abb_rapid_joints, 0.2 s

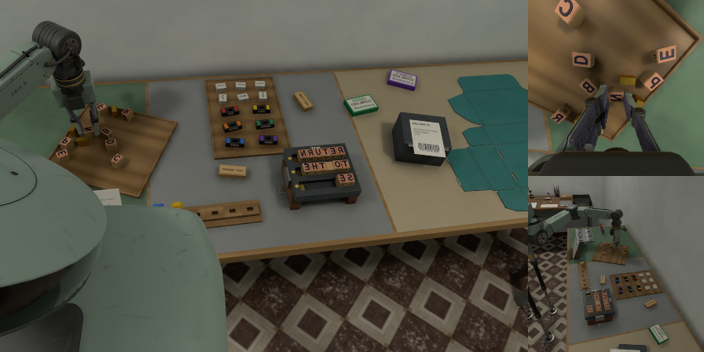R joints -58 95 84 93 -96 -96 132, 758 107 39, 0 0 -100, -21 98 0, 23. Torso joints 607. Base. Camera -33 -188 865, 59 -12 -80, -11 -99 7
MoveAbsJ [-58.0,95.5,83.8,92.7,-95.8,-95.8,132.3], vmax, fine, tool0;
g_MoveTo 23.3;
Set_torso [607.1];
Set_base [0.0,0.0,0.0];

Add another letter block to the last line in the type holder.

MoveAbsJ [-57.9,96.2,82.8,92.4,-96.5,-96.7,132.3], vmax, fine, tool0;
g_MoveTo 18.6;
